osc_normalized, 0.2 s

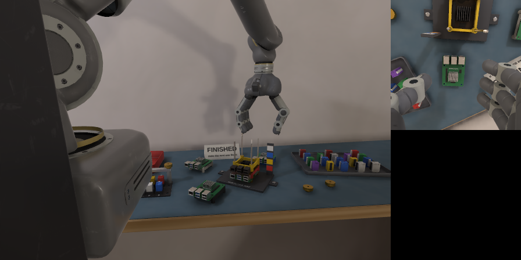R 533 -380 147, 1 2 -100, 50 87 2, 76, tips 0 -51 176, 30 49 178, 0 49 178, -30 48 178. Base. Camera -194 -197 310, 97 5 -23, 5 -100 -4

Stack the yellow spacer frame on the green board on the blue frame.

[-0.213, 0.156, 0.171, -0.012, 0.007, -0.009, 0.00, 0.000, 0.000, 0.000, 0.000, 0.000, 0.000, 0.000, 0.000, 0.000, 0.000, 0.000, 0.000, 0.000, 0.000, 0.000]
